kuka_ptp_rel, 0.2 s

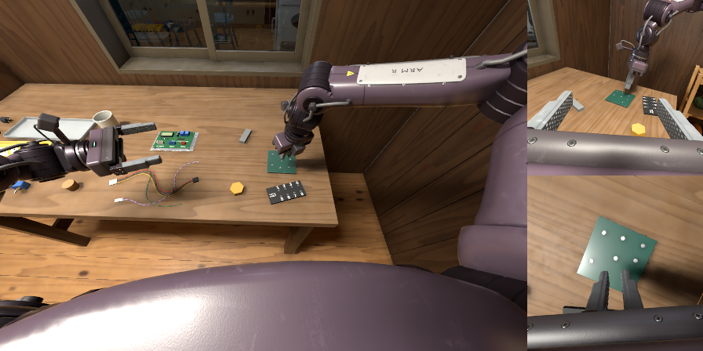R joints 110 34 -114 105 -64 2 -40, 517 -108 74, 23 8 -97, 36 -93 0, 16. L joints -14 60 27 112 -57 45 -133, 453 250 223, 34 -93 -11, -94 -34 -2, 110. Torso joints 646. Camera 125 -3 544, 55 -4 -84, -7 -100 0

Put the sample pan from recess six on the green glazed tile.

R: PTP_REL {A1 3.86, A2 8.70, A3 0.41, A4 13.86, A5 1.70, A6 -8.06, A7 4.14}
L: PTP_REL {A1 0.10, A2 0.09, A3 -0.17, A4 -0.14, A5 0.06, A6 0.05, A7 -0.02}
